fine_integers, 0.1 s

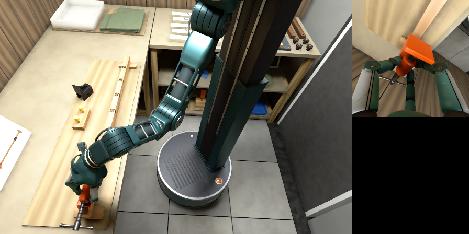R 587 224 148, 27 17 -95, -88 45 -16, 26, tips 0 -31 153, 14 8 149, -14 8 150. Base. Camera 469 527 843, -29 -53 -79, -90 43 5
58676,22412,14806,-14933,23904,99,2562,0,-3112,15270,1370,791,14941,-1420,820,15005,0,0,0

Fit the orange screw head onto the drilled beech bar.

58638,22255,14629,-14901,23841,56,1061,0,-234,13880,677,-505,14268,-715,-183,14508,15,0,4
